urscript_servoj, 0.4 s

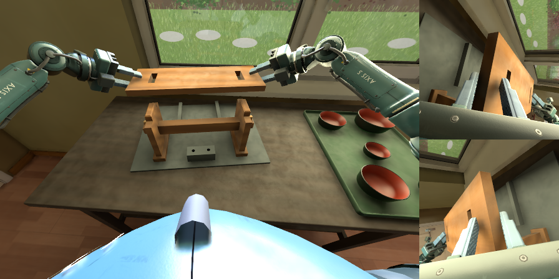R joints 70 50 -57 81 -78 53 36, 635 -209 224, 53 66 -53, -1 -62 -78, 36. L joints 70 50 -57 82 -79 53 37, 635 210 225, 54 -66 -53, 1 -62 78, 35. Torso joints 281. Base. Camera 110 -6 478, 68 -5 -74, -7 -100 0
servoj([1.2271, 0.8709, -1.0002, 1.4179, -1.3666, 0.9258, 0.6304]) # right
rq_move(173) # right
servoj([1.2181, 0.8735, -0.9889, 1.4285, -1.3839, 0.9195, 0.6447]) # left
rq_move(173) # left
set_torso([0.281])
set_base([0.000, 0.000, 0.0000])

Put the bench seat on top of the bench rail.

servoj([1.1202, 1.1338, -0.9919, 1.8391, -1.4103, 0.8248, 0.8045]) # right
rq_move(255) # right
servoj([1.1233, 1.1418, -0.9990, 1.8538, -1.4322, 0.8050, 0.8316]) # left
rq_move(255) # left
set_base([0.000, 0.000, 0.0002])
